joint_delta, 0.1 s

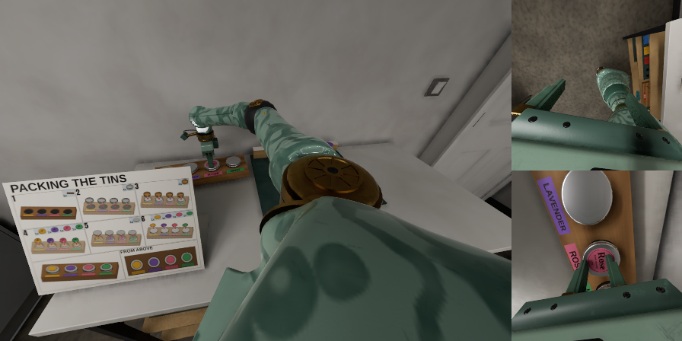R joints 94 62 -108 50 128 -88 -22, 492 -598 77, 1 0 -100, 57 -82 0, 32. L joints 163 60 -137 119 158 -110 82, 360 309 329, 0 0 -100, 0 -100 0, 110. Torso joints 368. Base. Head -70 39. Camera 85 -81 536, 27 -73 -63, -94 -34 0

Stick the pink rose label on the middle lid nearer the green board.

R515529494570480505541482 B500500500 E501500
